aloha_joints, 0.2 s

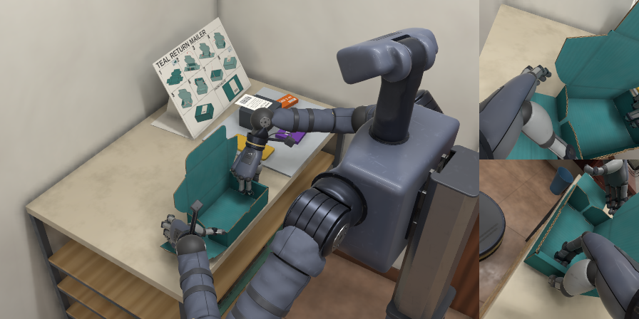R joints 43 35 -54 95 77 -76 -51, 472 -107 859, 1 -11 -99, -10 99 -11, 13, tips 15 30 124, 23 58 124, 6 58 123, -10 43 54, -22 42 51. L joints 6 50 -32 116 46 -33 73, 474 131 894, 6 -82 -56, -97 -18 16, 96, tips 17 36 107, 21 -129 107, 4 -130 108, -12 -129 106, -30 -123 86. Torso joints 740. Base. Camera -254 873 1980, 48 -61 -64, -78 -62 0
[0.104, 0.866, -0.556, 2.026, 0.798, -0.579, 1.282, 1.00, 0.017, 0.036, 0.107, 0.021, -0.129, 0.107, 0.004, -0.130, 0.108, -0.012, -0.129, 0.106, -0.030, -0.123, 0.086, 0.747, 0.606, -0.951, 1.664, 1.337, -1.334, -0.892, 0.13, 0.015, 0.030, 0.124, 0.023, 0.058, 0.124, 0.006, 0.058, 0.123, -0.010, 0.043, 0.054, -0.022, 0.042, 0.051, 0.740, 0.000, 0.000, 0.000]

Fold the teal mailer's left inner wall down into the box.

[0.240, 1.112, -0.714, 1.983, 1.208, -0.416, 0.846, 1.00, 0.015, 0.036, 0.106, 0.021, -0.129, 0.107, 0.004, -0.130, 0.108, -0.012, -0.131, 0.105, -0.030, -0.125, 0.084, 0.810, 0.536, -1.045, 1.653, 1.199, -1.418, -0.772, 0.31, 0.015, 0.023, 0.124, 0.024, 0.069, 0.125, 0.006, 0.068, 0.125, -0.010, 0.041, 0.061, -0.021, 0.040, 0.056, 0.740, 0.000, 0.000, 0.000]
